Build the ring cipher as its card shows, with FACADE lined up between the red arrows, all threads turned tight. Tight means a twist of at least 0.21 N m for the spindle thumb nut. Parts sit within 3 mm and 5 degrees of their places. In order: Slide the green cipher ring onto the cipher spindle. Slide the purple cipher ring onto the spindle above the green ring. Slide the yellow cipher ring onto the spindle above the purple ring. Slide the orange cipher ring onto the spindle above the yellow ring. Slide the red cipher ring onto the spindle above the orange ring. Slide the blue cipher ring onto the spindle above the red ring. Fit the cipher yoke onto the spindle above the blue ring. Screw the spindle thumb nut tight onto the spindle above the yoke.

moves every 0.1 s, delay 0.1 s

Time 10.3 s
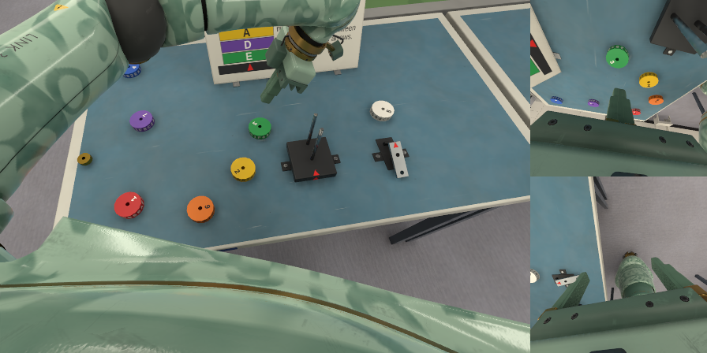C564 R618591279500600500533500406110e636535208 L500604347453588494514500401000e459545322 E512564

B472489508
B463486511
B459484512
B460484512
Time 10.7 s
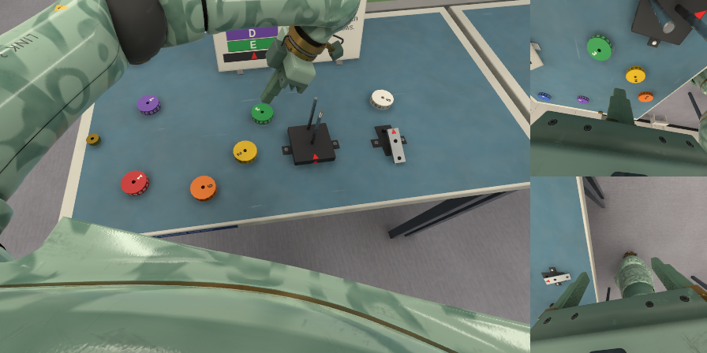C564 R618591279500600500533500406110e636535208 L500604347453588493514500401000e459545322 E512564

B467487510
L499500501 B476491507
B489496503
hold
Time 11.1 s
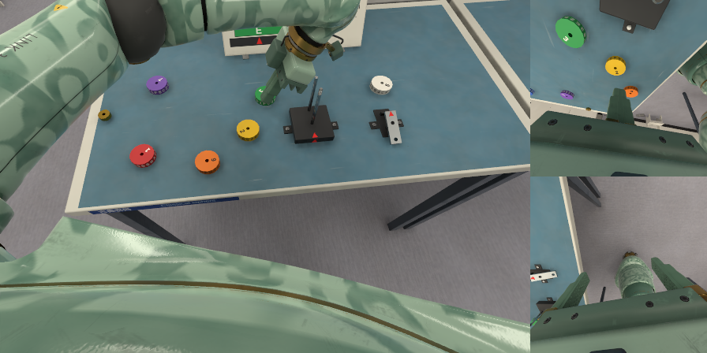C564 R618591279500600500533500406110e635535209 L500604347453588494514500401000e459546323 E512564

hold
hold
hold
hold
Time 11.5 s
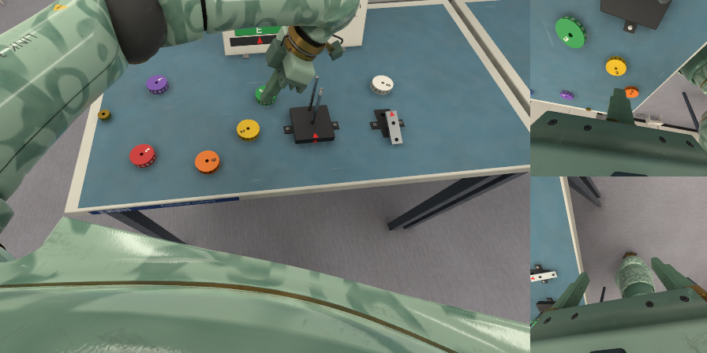C564 R618591279500600500533500406110e636535208 L499604347453588493514500401000e459545322 E512564

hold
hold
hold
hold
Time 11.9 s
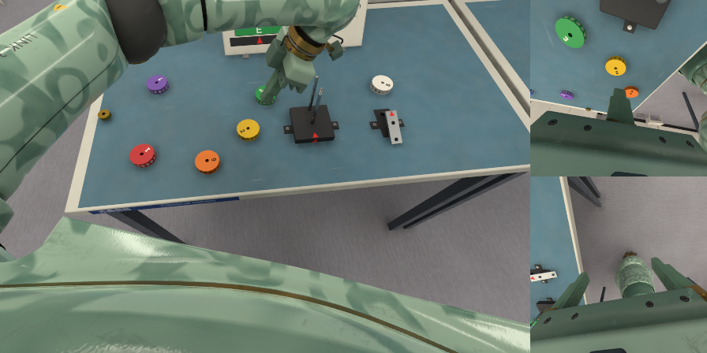C564 R618591279500600500533500406110e636535208 L499604347453588494514500401000e459545322 E512564

L501502502501493495540
L503505506502485490540
L504508509504478486540
L506509511507473482540
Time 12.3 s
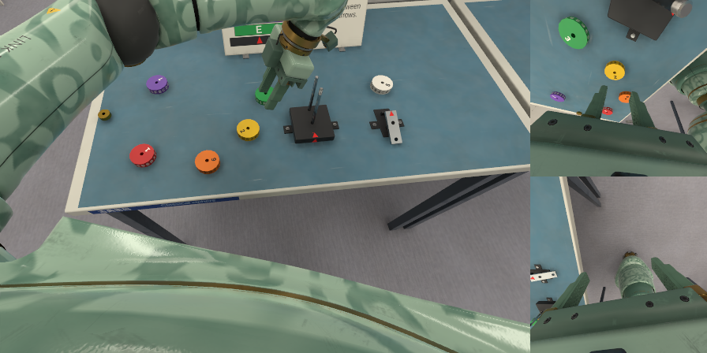C564 R618591279500600500533500406110e636535208 L501605348464593489529500404054e457547323 E512564

L506509513510470481500
L505510515512469482500
L505509517515469484500
L504508518516468486500
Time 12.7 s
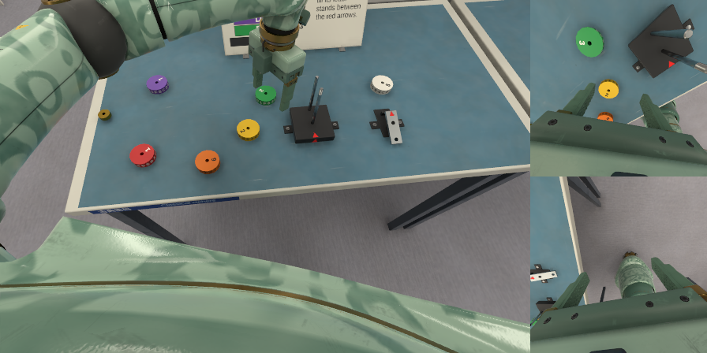C564 R618591279500600500533500406110e636535208 L503610355494600496569501428080e444552323 E512564

L503508518518469487500
L502508518520469489500e483514495
L501508519520469492500e492513495
L500507519520469495500e501511496
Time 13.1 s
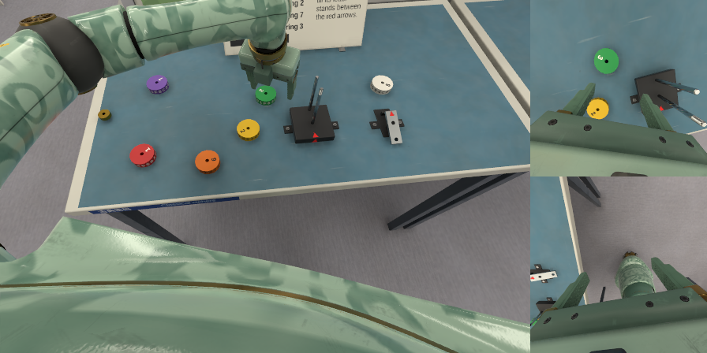C564 R618591279500600500533500406110e636535208 L504614363508596525595501469080e434557322 E512564

L498506517520471498500e509509498
L498505514519475500500
L498504510514481501500
L498502506509488501500
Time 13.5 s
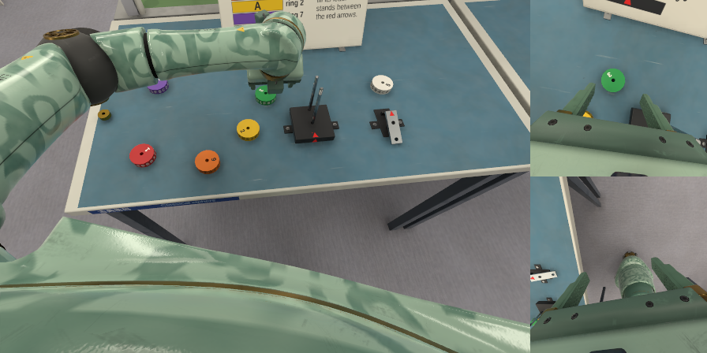C564 R618591279500600500533500406110e636535208 L504616370495585552600500510080e437561320 E512564

L499501503
L500500501501499500500
hold
hold
hold
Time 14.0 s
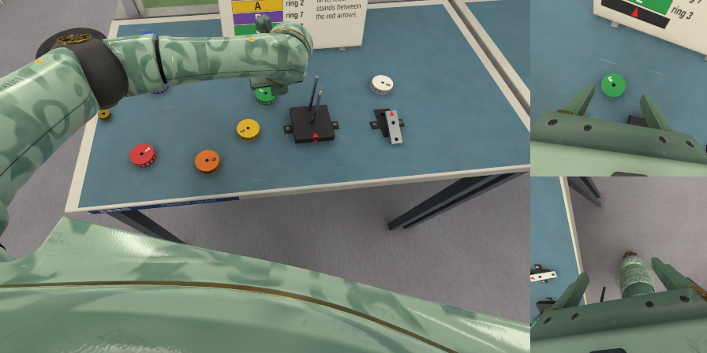C564 R618591279500600500533500406110e636535208 L504617372490582556598500517080e440563320 E512564

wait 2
L497508503500497500500
L494518507500494501500
L493523508500492501500
L494523508500493500500
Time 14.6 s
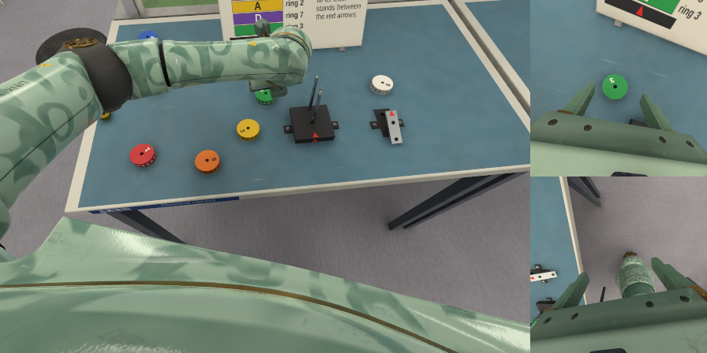C564 R618591279500600500533500406110e636535208 L502621374487582556598500522080e442564319 E512564

L495520507500495500500
L497515505
L498512504
L499508504
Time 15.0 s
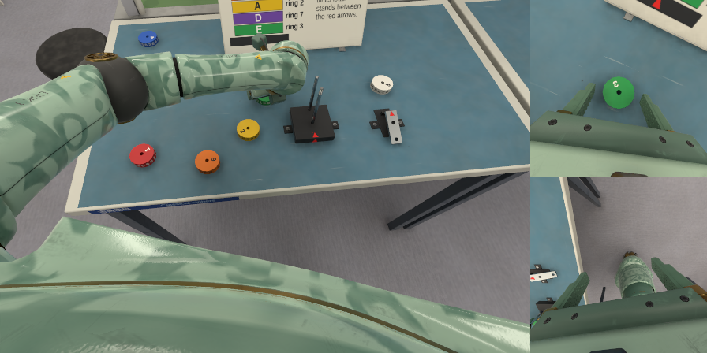C564 R618591279500600500533500406110e636535208 L500629376483582554596501529080e446568317 E512564

L500504502
L500501500
hold
hold
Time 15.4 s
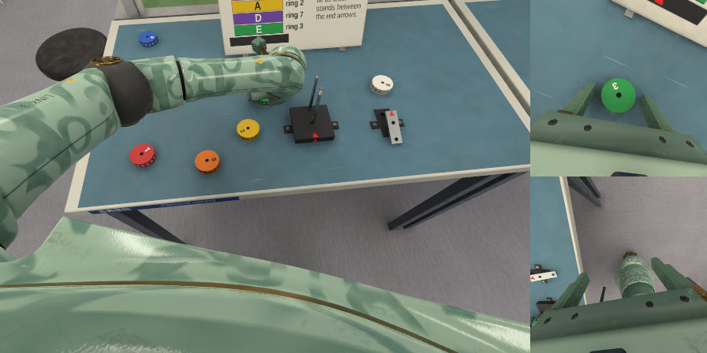C564 R618591279500600500533500406110e636535208 L500632378483582555596501529080e447569317 E512564

L499500500500500500460
L499500500500500500460
L500499499500500500460
L500499499500500500490
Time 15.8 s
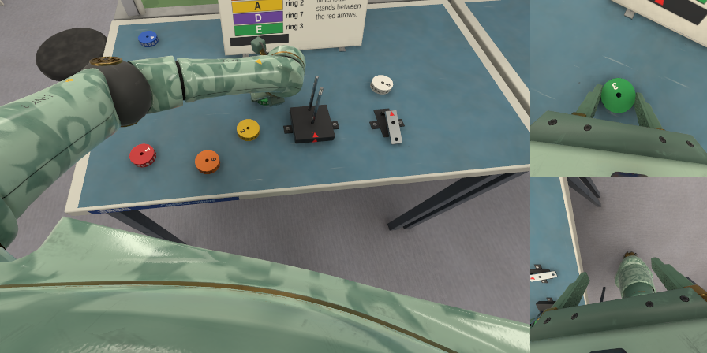C564 R618591279500600500533500406110e636535208 L500632378483582555596501529056e446569317 E512564

L500498500500500500490
L501488499501500500490
L503476497e495489505
L507465494500504500500e492484507
L511457490499510500500e488482508
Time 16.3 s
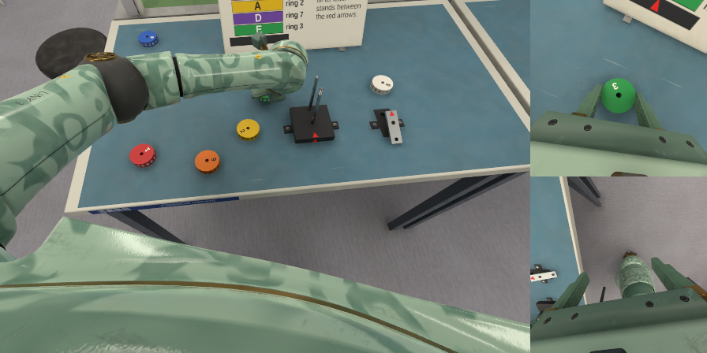C564 R618591279500600500533500406110e636535208 L501627377483582555596500529056e445567318 E512564

L515453487500518500500e484481508
L519453485500524500500e482480507
L522454482500527500500e485480506
L525456479500528500500
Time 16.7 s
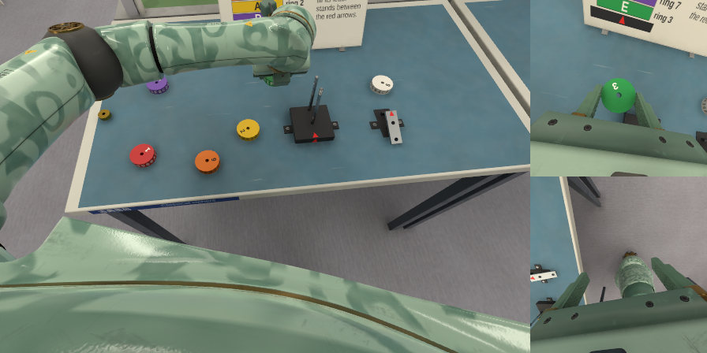C564 R618591279500600500533500406110e636535208 L507607372498582558600500504056e439559321 E512564

L528458476500529500500
L529463473500528500500
L531472471500527500500
L532484470499525500500
